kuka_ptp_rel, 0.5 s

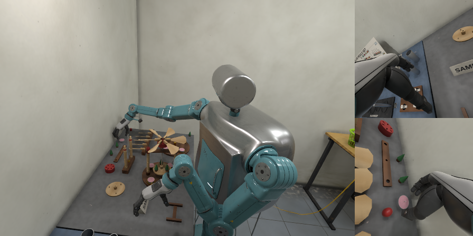R joints 36 56 -2 43 77 -64 -68, 485 -641 51, 5 -13 -99, 93 38 -1, 51, tips 15 14 125, 21 80 125, 4 80 126. L joints 20 -9 -32 133 -21 -115 18, 404 73 156, 0 0 -100, -100 0 0, 96, tips 15 12 123, 21 -106 124, 4 -106 125. Torso joints 312. Base. Camera 504 548 784, -31 -84 -44, -95 31 7

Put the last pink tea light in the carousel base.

R: PTP_REL {A1 -0.11, A2 -0.13, A3 0.03, A4 0.09, A5 -0.11, A6 0.12, A7 0.08}
R: GRIP(51.2)
L: PTP_REL {A1 0.02, A2 0.00, A3 0.07, A4 -0.06, A5 0.05, A6 0.04, A7 -0.01}
